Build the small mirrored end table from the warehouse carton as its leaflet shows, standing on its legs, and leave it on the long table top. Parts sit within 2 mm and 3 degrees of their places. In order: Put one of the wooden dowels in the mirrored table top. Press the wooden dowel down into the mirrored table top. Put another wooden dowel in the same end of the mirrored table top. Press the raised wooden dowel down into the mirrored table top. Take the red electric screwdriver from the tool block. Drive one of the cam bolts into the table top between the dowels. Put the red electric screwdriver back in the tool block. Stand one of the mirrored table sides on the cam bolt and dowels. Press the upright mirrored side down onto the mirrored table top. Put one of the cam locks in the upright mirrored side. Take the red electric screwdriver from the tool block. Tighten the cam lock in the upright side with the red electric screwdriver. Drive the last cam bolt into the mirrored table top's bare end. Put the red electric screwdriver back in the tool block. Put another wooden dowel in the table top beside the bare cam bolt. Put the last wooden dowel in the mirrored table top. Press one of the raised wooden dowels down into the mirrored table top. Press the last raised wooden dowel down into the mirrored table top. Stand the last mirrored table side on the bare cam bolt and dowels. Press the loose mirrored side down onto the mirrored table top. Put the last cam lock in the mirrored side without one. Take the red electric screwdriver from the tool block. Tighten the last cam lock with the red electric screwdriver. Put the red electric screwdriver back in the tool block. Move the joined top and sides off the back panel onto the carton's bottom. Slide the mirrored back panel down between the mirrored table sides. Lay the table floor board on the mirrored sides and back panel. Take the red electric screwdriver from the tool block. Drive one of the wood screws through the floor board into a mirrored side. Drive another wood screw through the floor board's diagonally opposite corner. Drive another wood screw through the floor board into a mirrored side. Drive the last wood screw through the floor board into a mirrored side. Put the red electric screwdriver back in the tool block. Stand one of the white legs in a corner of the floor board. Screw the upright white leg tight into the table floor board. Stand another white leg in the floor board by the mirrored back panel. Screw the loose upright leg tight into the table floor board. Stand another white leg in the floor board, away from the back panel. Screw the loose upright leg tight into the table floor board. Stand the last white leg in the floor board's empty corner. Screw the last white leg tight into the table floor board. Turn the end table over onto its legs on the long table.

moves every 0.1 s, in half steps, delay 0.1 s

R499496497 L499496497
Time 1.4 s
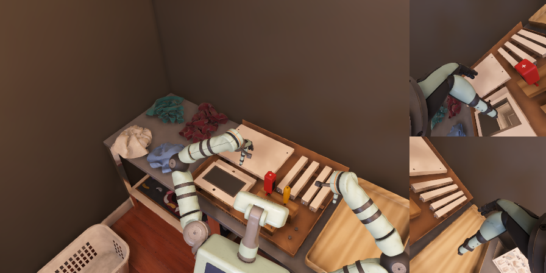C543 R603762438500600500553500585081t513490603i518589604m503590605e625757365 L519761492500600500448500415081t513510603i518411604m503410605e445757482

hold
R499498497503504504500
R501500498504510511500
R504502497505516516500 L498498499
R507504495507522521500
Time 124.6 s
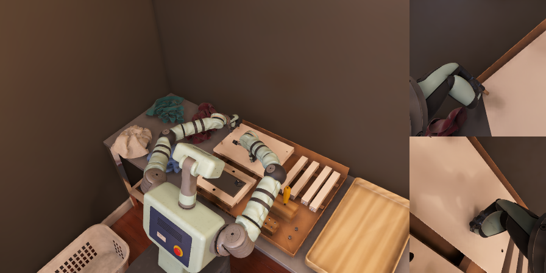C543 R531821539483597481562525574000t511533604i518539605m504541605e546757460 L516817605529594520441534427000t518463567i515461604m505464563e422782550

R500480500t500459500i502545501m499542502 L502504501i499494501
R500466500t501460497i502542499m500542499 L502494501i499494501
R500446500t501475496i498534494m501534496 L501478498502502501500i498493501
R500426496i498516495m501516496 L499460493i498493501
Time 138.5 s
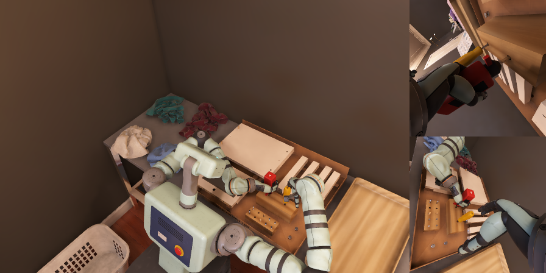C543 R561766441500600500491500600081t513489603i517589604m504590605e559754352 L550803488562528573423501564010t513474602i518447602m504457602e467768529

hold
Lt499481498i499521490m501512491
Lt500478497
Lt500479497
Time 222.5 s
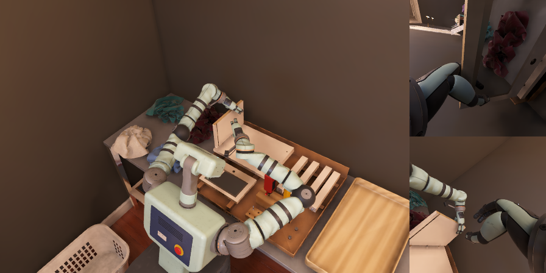C543 R507755531495568573483427567035t512515604i518563606m503563605e569763436 L515788603541582540426505567032t513483604i517438606m504438605e441771545

R443522579505462467500
R445530575495460464500e450442547
R451536572488462461500e438412540
R464536567483470458500e421418548
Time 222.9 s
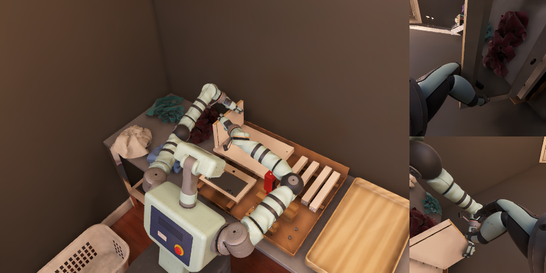C543 R494763550492572569443440556035t512515604i518563606m503563605e556754450 L515788603541582540426505567032t513483604i517438606m504438605e441772545

R474534565482478455500
R480534559481482457500
R487538549478486463500
R494538539483492471500
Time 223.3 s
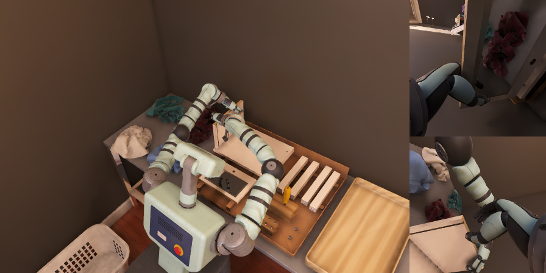C543 R490772564506582557421470553035t512515604i518563606m503563605e538752463 L515788603541582540426505567032t513483604i517438606m504438605e441772545

R499536529493496483500
R503534521497498492500
R506532519e473526518
R506532519e475522514
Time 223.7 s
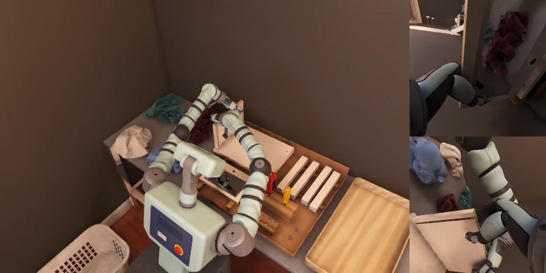C543 R490780570512584553417478552035t512515604i518563606m503563605e530757468 L515788603541582540426505567032t513483604i517438606m504438605e441772545

R505530518
R503524513
R502514505
R502506501
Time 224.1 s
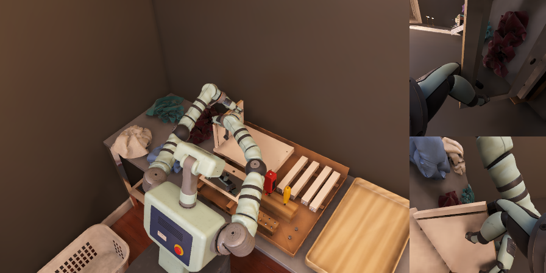C543 R491786574512584553418478552035t512515604i518563606m503563605e527760470 L515788603541582540426505567032t513483604i517438606m504438605e441772545

hold
hold
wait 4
R499496493
R500496491
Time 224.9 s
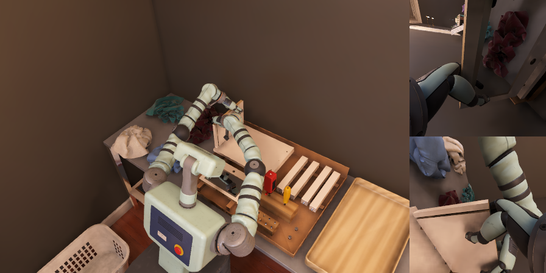C543 R491787575512584553418478552035t512515604i518563606m503563605e526761470 L515788603541582540426505567032t513483604i517438606m504438605e441772545

hold
hold
Ri500499499 Li500502500m500501500
Rt500505500i500494499m500495500 Lt500496500i500506500m500505500
Ri500495500 Lm500505500
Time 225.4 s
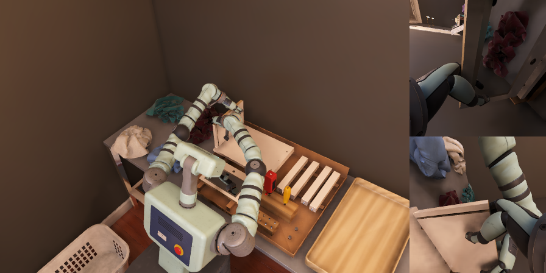C543 R491787574512584554418478552035t512515604i518563605m503563605e527761470 L515788603541582540426505567032t513483604i517439606m504438605e441772545

Rm500495500 Lt500496500i500506500m500506500
Rt500503500i500497500m500495500 Lt500496501i500506500m500506500
Rt500503500i500495500m500495500 Li500506500m500506500
Rm500495500 Lt500496500i500507500m500506500
